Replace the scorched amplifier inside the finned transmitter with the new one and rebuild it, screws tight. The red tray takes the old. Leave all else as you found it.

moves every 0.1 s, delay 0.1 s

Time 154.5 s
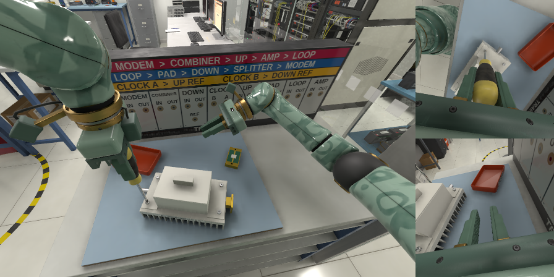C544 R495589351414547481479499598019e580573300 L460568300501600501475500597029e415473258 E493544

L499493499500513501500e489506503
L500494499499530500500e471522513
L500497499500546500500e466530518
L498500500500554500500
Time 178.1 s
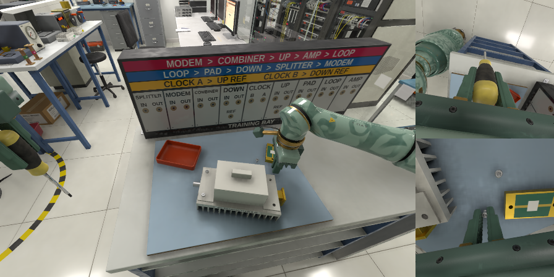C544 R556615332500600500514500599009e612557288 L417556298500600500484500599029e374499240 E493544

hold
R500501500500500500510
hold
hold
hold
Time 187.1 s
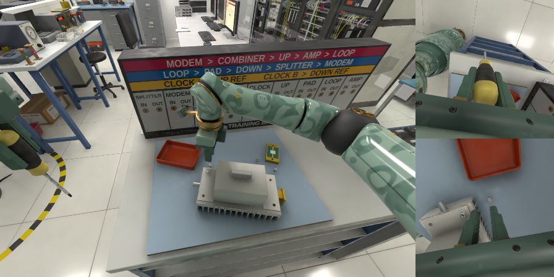C544 R501599334500600500523500597019e568552310 L417557298500600500484500599029e374499240 E493544

R499491493500483500500
R499493493500483500500
R499495493500482500500
R499496493500483500500
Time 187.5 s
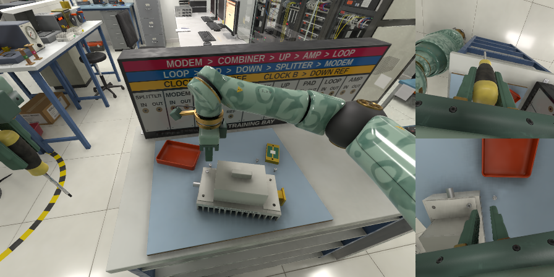C544 R500595331500600500496500600019e569548311 L417557298500600500484500599029e374499240 E493544

R499497492500483500500
R499499493500482501500
R498499493500482501500
R499500493500483500500
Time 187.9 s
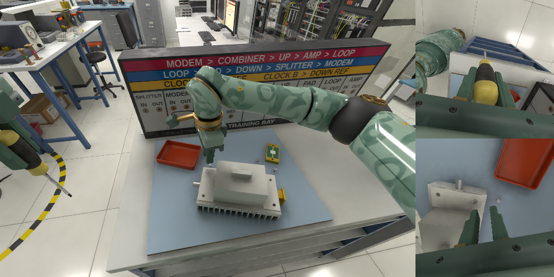C544 R499594328500600500470500595019e569546311 L417557298500600500484500599029e374499240 E493544

R499501493500483500500
R499501492500483500500
R499505493500484500500
R499511495500488500500
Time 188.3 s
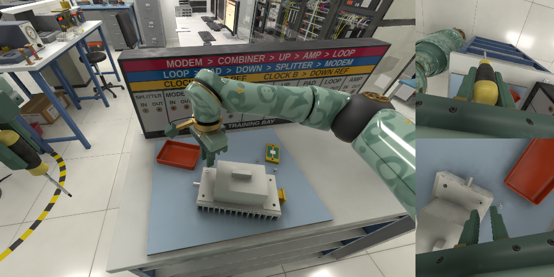C544 R499595325500600500446500584019e570545311 L417557298500600500484500599029e374499240 E493544

R499511496500492500500
R500505498
hold
hold
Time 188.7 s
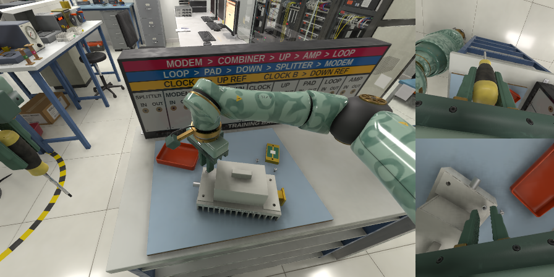C544 R498599324500600500436500576019e569546311 L417557298500600500484500599029e374499240 E493544

R500507499
R500514498
R500515498
R500512499
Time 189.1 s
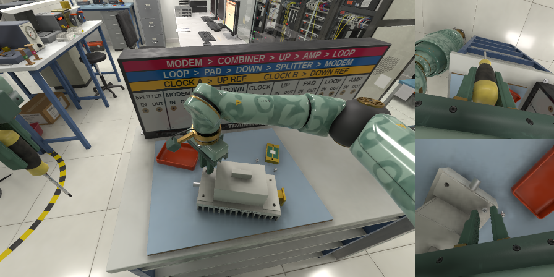C544 R498602323500600500436500577019e569548311 L417557298500600500484500599029e374499240 E493544

R500506500
hold
R501500499
R501500499499500500480
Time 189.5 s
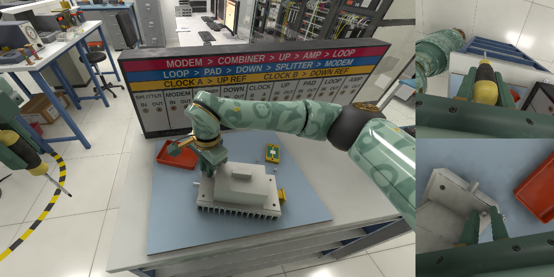C544 R498605323500600500436500577019e569550311 L417557298500600500484500599029e374499240 E493544

hold
hold
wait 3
R500497499
R500495499
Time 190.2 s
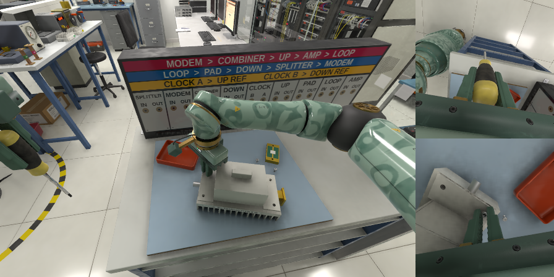C544 R499605323500600499436501577009e569550311 L417557298500600500484500599029e374499240 E493544

R500495500
R500498500
hold
hold
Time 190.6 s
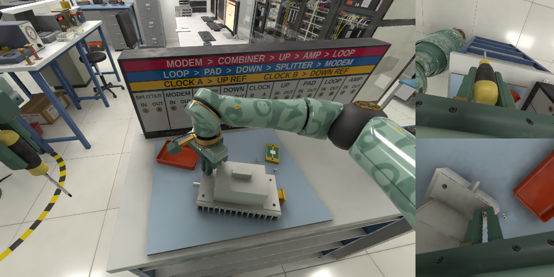C544 R499604323500600499436501577009e569549311 L417557298500600500484500599029e374499240 E493544

R500502499
R500504499
R500503500
R500501500500500500511
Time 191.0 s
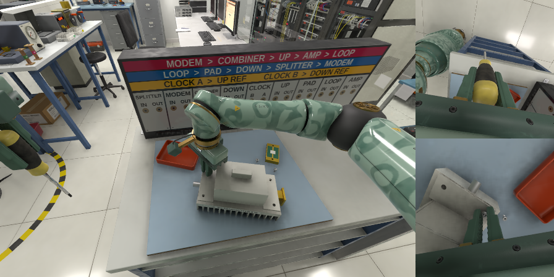C544 R498605323500600499436501577009e569550311 L417557298500600500484500599029e374499240 E493544

hold
hold
hold
R500500499500501500500
R500500499500508500500
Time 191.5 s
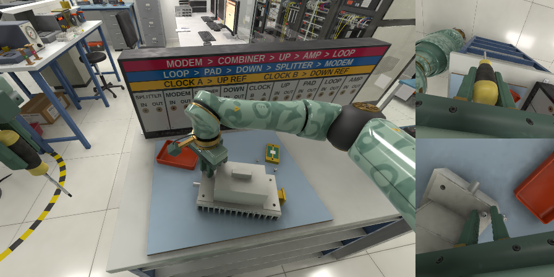C544 R498605323500600499436501577020e569550311 L417557298500600500484500599029e374499240 E493544

R500500500500514500500
R500499500501510500500
hold
hold
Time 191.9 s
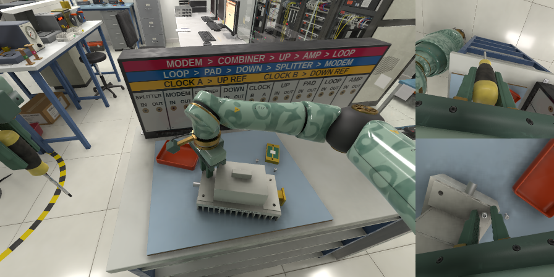C544 R498605323500600499446501584020e569551310 L417557298500600500484500599029e374499240 E493544

hold
R501500499500500500480
hold
hold
R500499500
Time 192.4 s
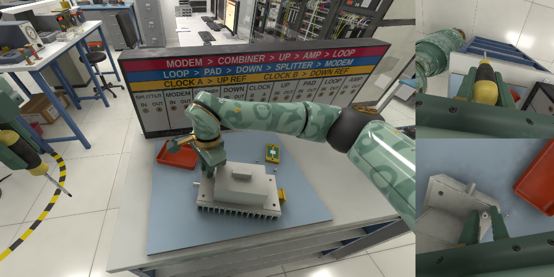C544 R499605323500600500447500585020e569551310 L417557298500600500484500599029e374499240 E493544

hold
hold
R500499500500496500500
R500499500500488500500
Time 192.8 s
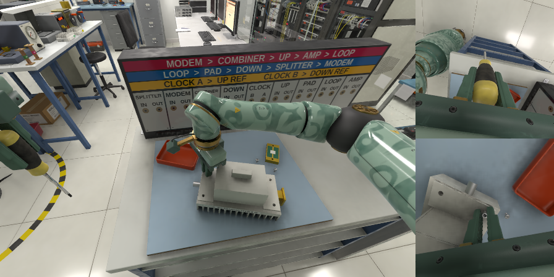C544 R499605323500600500447500585009e569551310 L417557298500600500484500599029e374499240 E493544

R500499500500483501500
R500499500500481501500
R500499500500480500500
R500499500500480500500
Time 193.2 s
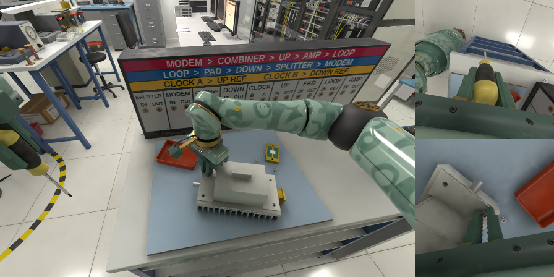C544 R498605323500600499427500569009e570550311 L417556298500600500484500599029e374499240 E493544

R500499500500480500500
R500499500501480500500
R500499500501481501500
R499499500500481501500
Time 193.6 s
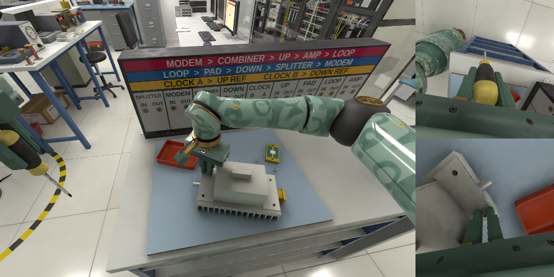C544 R499605323500600500410500544009e569547311 L417556298500600500484500599029e374499240 E493544

R500499500500480500500
R499499500500480500500
R499499500500485500500
hold
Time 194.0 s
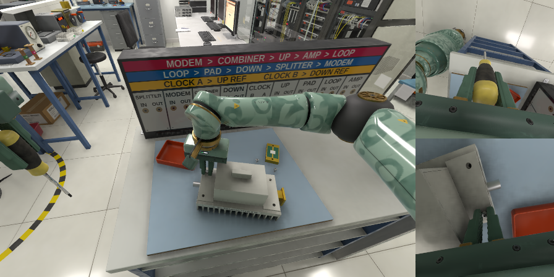C544 R499605323500600499402501518009e569545311 L417557298500600500484500599029e374499240 E493544

hold
hold
R499497500
R499495500
R499494500
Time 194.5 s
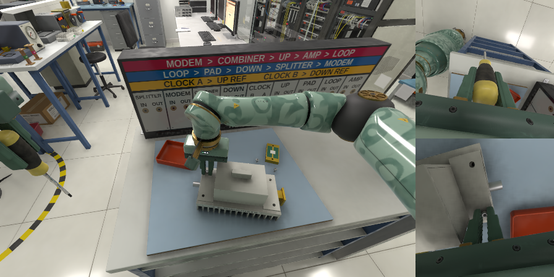C544 R499605323500600499401501514009e569544311 L417557298500600500484500599029e374499240 E493544

R499494500501500501500
hold
hold
R500493500
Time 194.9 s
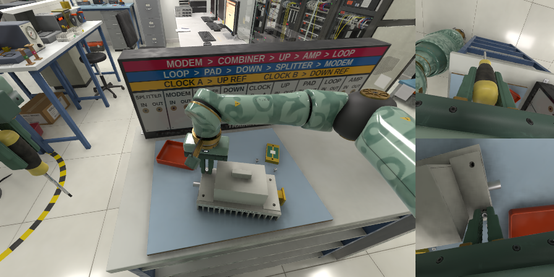C544 R498604323500600500401500514009e570544312 L417556298500600500484500599029e374499240 E493544

R501486500500501500500
R501480504500505500500
R501479511499510499500
R502487517499515499500
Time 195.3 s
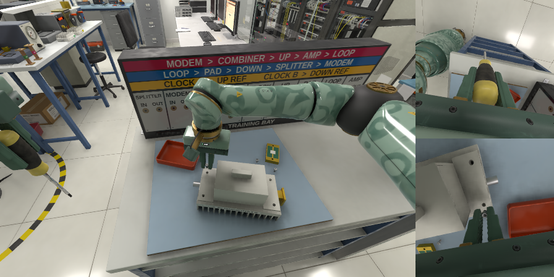C544 R499597325500600500402500519009e570541312 L417557298500600500484500599029e374499240 E493544

R502498520500518500500
R502509520501519500500
R502515521501519500500
R501518521500519500500
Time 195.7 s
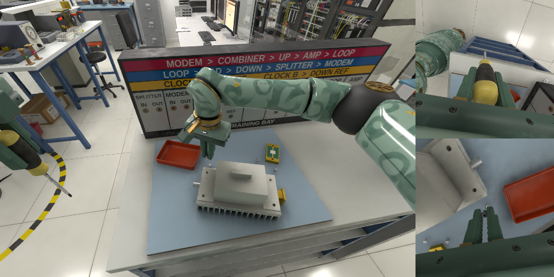C544 R499598333500600499410500544009e568540312 L417557298500600500484500599029e374499240 E493544

R502519521500519500500
R502519521501518500500
R502520520501518500500
R501522516501515500500
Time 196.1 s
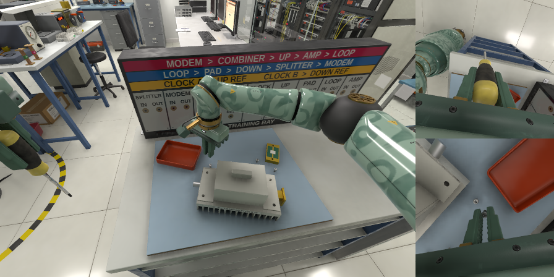C544 R500606343500600499426500567009e565546312 L417557298500600500484500599029e374499240 E493544

R501523511501510500500
R501518506500505500500
R500511502500502500500
hold
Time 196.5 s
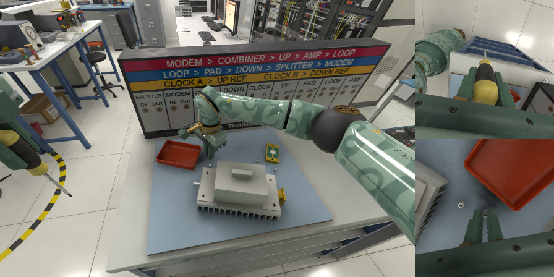C544 R501615347500600499436501577009e563552311 L417557298500600500484500599029e374499240 E493544

R500501499
hold
hold
R500501499500500500511
hold
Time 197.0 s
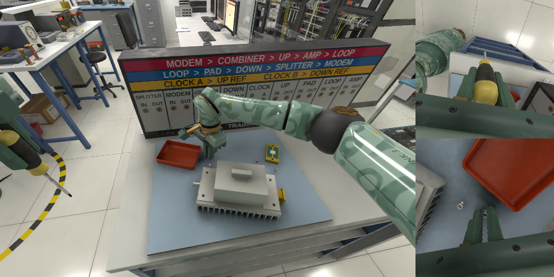C544 R500615347500600500436500577009e562552311 L417557298500600500484500599029e374499240 E493544

hold
hold
R500496499
R500490499
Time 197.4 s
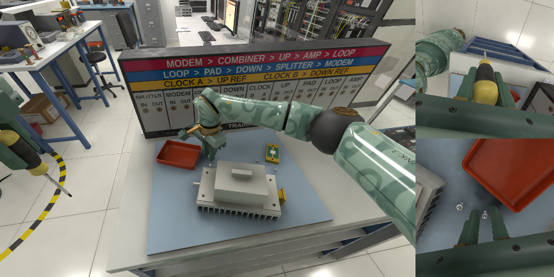C544 R500616347500600500436500577020e562553311 L417557298500600500484500599029e374499240 E493544

R502482497500501500510
R505473492500505500500
R509466485500510500500e516487501
R512462479500514500500
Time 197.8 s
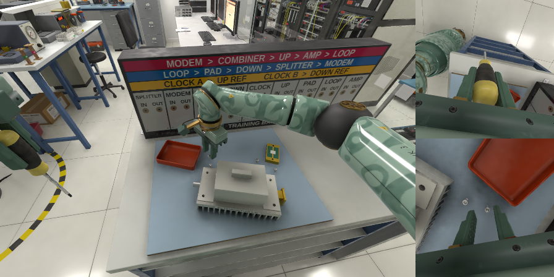C544 R501609346500600500439500579030e565549311 L417557298500600500484500599029e374499240 E493544

R514461475500516500500
R515460473500517500500
R516465473499518499500
R516473473499518499500
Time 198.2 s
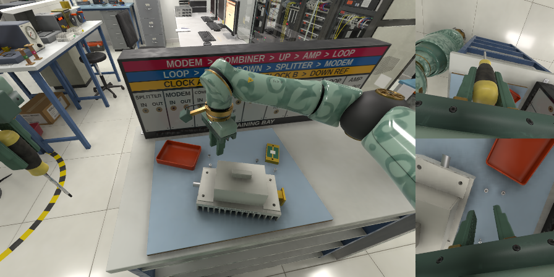C544 R507592336499600501458499591030e575542311 L417557298500600500484500599029e374499240 E493544

R515482473499518499500
R515487472499518500500
R516491472499518500500
R516494472499518499500
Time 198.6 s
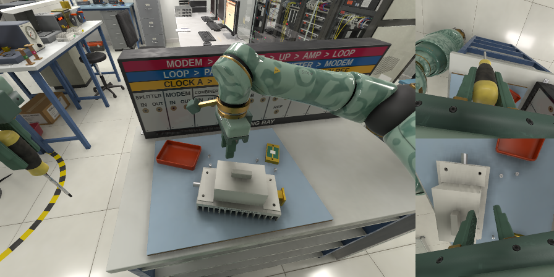C544 R512584326500600500480500598030e583540309 L417557298500600500484500599029e374499240 E493544

R515498474499517499500
R513503475499516500500
R510505481500512500500
R505502491
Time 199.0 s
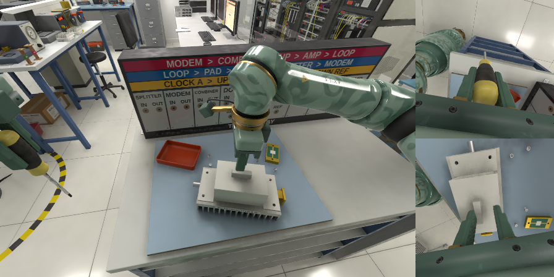C544 R519582313500600500509500600030e590543306 L417557298500600500484500599029e374499240 E493544

hold
R500500500499500500500
hold
R500504499
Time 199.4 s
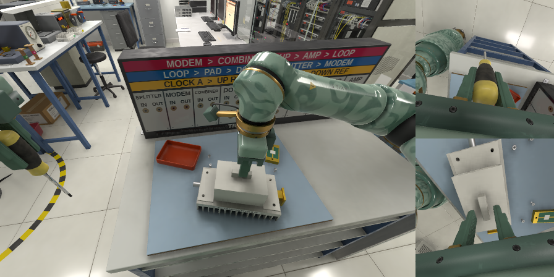C544 R521583311500600500514500599030e591544305 L417557298500600500484500599029e374499240 E493544

R499511499500501500500
R499516499
R500516499
R500511500
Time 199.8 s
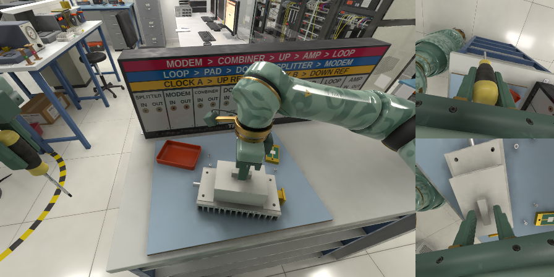C544 R520586311500600500515500599030e591546305 L417557298500600500484500599029e374499240 E493544

R500505500
hold
hold
R501499499500500500470
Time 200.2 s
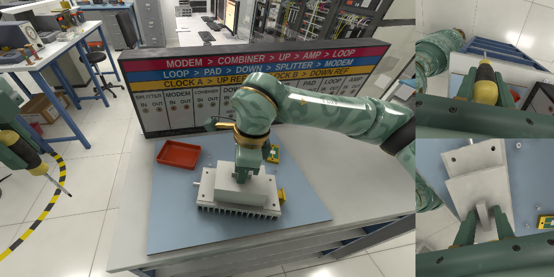C544 R520590311500600500515500599030e591548305 L417557298500600500484500599029e374499240 E493544

hold
hold
hold
R500494499
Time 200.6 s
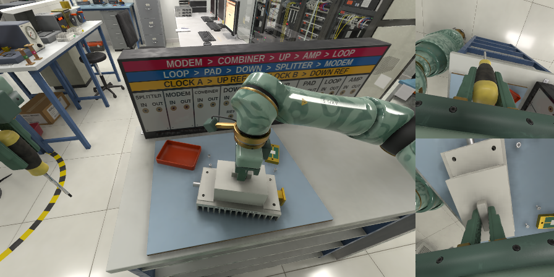C544 R520590311500600500515500599013e591548304 L417557298500600500484500599029e374499240 E493544

R500485500
R500476500
R500472499
R500473499
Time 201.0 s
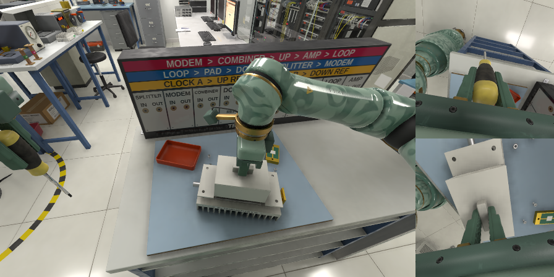C544 R520584311500600499515501599013e591545305 L417557298500600500484500599029e374499240 E493544

R499475500
R499481500
R500490499
hold
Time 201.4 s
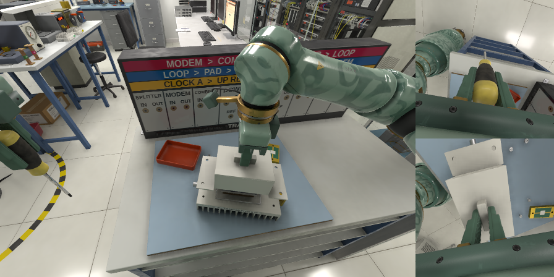C544 R520575311500600500515501599013e590539306 L417557298500600500484500599029e374499240 E493544

hold
hold
R512498509
R526496519
R536496525
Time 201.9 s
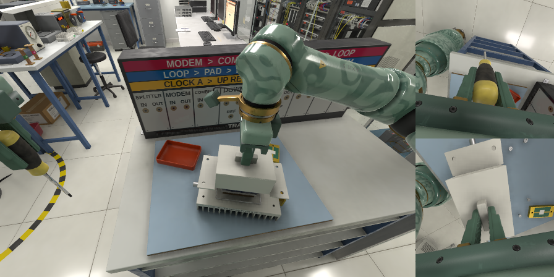C544 R521575311500600499514501599013e592538305 L417557298500600500484500599029e374499240 E493544

R540497528
R541498530
R540499530
R540503530
